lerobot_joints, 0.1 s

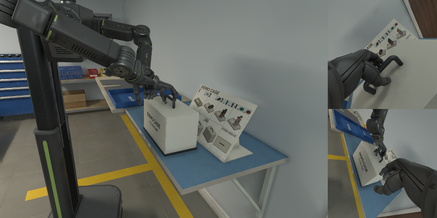R joints 28 100 -55 118 -40 32 105, 381 -332 1121, 11 17 -98, 53 83 20, 33, tips 13 17 105, 18 62 106, 3 62 105, -11 62 102, -23 63 92. L joints 85 0 -125 93 27 -76 125, 521 -71 1027, 29 -3 -96, -96 -6 -28, 35, tips 13 -15 104, 18 -64 105, 3 -63 105, -10 -63 102, -23 -65 92. Torso joints 918. Base. Camera 374 -1051 1357, 11 93 -36, 99 -11 3
{"right_j1.pos": 27.9, "right_j2.pos": 100.4, "right_j3.pos": -54.9, "right_j4.pos": 118.2, "right_j5.pos": -39.7, "right_j6.pos": 31.7, "right_j7.pos": 104.6, "right_grip.pos": 41, "right_thumb_x.pos": 13.2, "right_thumb_y.pos": 16.6, "right_thumb_z.pos": 104.6, "right_index_x.pos": 17.5, "right_index_y.pos": 61.6, "right_index_z.pos": 105.5, "right_middle_x.pos": 3.3, "right_middle_y.pos": 62.2, "right_middle_z.pos": 105.1, "right_ring_x.pos": -10.7, "right_ring_y.pos": 61.7, "right_ring_z.pos": 102.2, "right_little_x.pos": -23.5, "right_little_y.pos": 63.2, "right_little_z.pos": 91.9, "left_j1.pos": 85.1, "left_j2.pos": -0.3, "left_j3.pos": -124.5, "left_j4.pos": 92.5, "left_j5.pos": 26.8, "left_j6.pos": -75.6, "left_j7.pos": 125.4, "left_grip.pos": 44, "left_thumb_x.pos": 13.0, "left_thumb_y.pos": -15.5, "left_thumb_z.pos": 104.3, "left_index_x.pos": 18.1, "left_index_y.pos": -63.5, "left_index_z.pos": 104.9, "left_middle_x.pos": 3.0, "left_middle_y.pos": -62.9, "left_middle_z.pos": 105.2, "left_ring_x.pos": -10.5, "left_ring_y.pos": -63.2, "left_ring_z.pos": 102.3, "left_little_x.pos": -22.9, "left_little_y.pos": -65.2, "left_little_z.pos": 92.2, "t1.pos": 917.8, "forward.pos": 0.0, "left.pos": 0.0, "turn_left.pos": 0.0}

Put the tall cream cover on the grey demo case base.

{"right_j1.pos": 27.9, "right_j2.pos": 100.4, "right_j3.pos": -55.0, "right_j4.pos": 118.3, "right_j5.pos": -39.7, "right_j6.pos": 31.6, "right_j7.pos": 104.6, "right_grip.pos": 41, "right_thumb_x.pos": 13.1, "right_thumb_y.pos": 16.7, "right_thumb_z.pos": 104.6, "right_index_x.pos": 17.5, "right_index_y.pos": 61.7, "right_index_z.pos": 105.5, "right_middle_x.pos": 3.3, "right_middle_y.pos": 62.3, "right_middle_z.pos": 105.1, "right_ring_x.pos": -10.5, "right_ring_y.pos": 61.5, "right_ring_z.pos": 102.4, "right_little_x.pos": -23.5, "right_little_y.pos": 63.3, "right_little_z.pos": 91.9, "left_j1.pos": 87.0, "left_j2.pos": 0.5, "left_j3.pos": -123.1, "left_j4.pos": 94.8, "left_j5.pos": 28.2, "left_j6.pos": -76.8, "left_j7.pos": 124.4, "left_grip.pos": 44, "left_thumb_x.pos": 13.0, "left_thumb_y.pos": -15.3, "left_thumb_z.pos": 104.4, "left_index_x.pos": 18.1, "left_index_y.pos": -63.4, "left_index_z.pos": 104.9, "left_middle_x.pos": 3.0, "left_middle_y.pos": -63.1, "left_middle_z.pos": 105.3, "left_ring_x.pos": -10.5, "left_ring_y.pos": -63.4, "left_ring_z.pos": 102.3, "left_little_x.pos": -22.8, "left_little_y.pos": -65.2, "left_little_z.pos": 92.2, "t1.pos": 917.8, "forward.pos": 0.2, "left.pos": 0.0, "turn_left.pos": 0.0}
